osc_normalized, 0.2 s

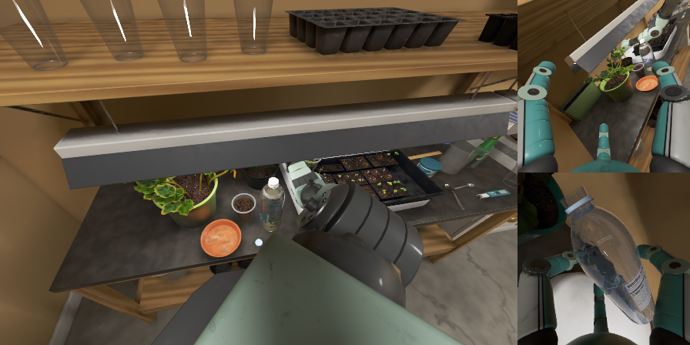R 474 -841 122, 50 -75 -44, -59 -66 46, 76, tips 0 -41 146, 49 31 146, -37 11 145. L 523 125 391, 0 -100 -7, -100 0 -5, 142, tips 0 82 147, 71 -41 147, -71 -41 147. Camera 72 -69 719, 40 -58 -71, -82 -57 0

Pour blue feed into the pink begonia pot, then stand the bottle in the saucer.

[0.000, 0.000, 0.000, 0.000, 0.000, 0.000, 0.13, 0.000, 0.000, 0.000, 0.000, 0.000, 0.000, 0.000, 0.000, 0.000, 0.000, 0.000, 0.000, 0.000, 0.000, 0.000, -1.00, 0.000, 0.000, 0.000, 0.000, 0.000, 0.000, 0.000, 0.000, 0.000]
